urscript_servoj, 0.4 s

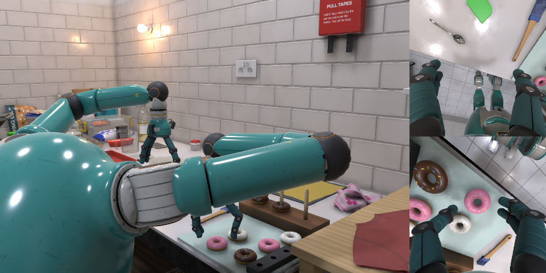R joints 115 77 -75 135 97 -84 -29, 386 -169 816, 0 1 -100, -38 93 1, 74, tips 0 -46 146, 12 45 147, -12 45 147. L joints 131 64 -76 100 -72 97 -24, 509 134 940, 0 0 -100, 0 -100 0, 126, tips 0 75 145, 12 -74 147, -12 -74 147. Torso joints 326. Base. Camera -360 -654 1246, 81 56 -19, 57 -82 -2
servoj([2.0022, 1.3514, -1.3127, 2.3510, 1.6908, -1.4588, -0.5025]) # right
rq_move(106) # right
set_thumb([0.000, -0.046, 0.146]) # right
set_index([0.012, 0.045, 0.147]) # right
set_middle([-0.012, 0.045, 0.147]) # right
servoj([2.2884, 1.1208, -1.3189, 1.7391, -1.2522, 1.6961, -0.4170]) # left
rq_move(0) # left
set_thumb([0.000, 0.075, 0.145]) # left
set_index([0.012, -0.074, 0.147]) # left
set_middle([-0.012, -0.074, 0.147]) # left
set_torso([0.326])
set_base([0.000, 0.000, 0.0000])

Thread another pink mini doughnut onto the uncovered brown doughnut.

servoj([1.9447, 1.3348, -1.3402, 2.3516, 1.6141, -1.4245, -0.4973]) # right
rq_move(104) # right
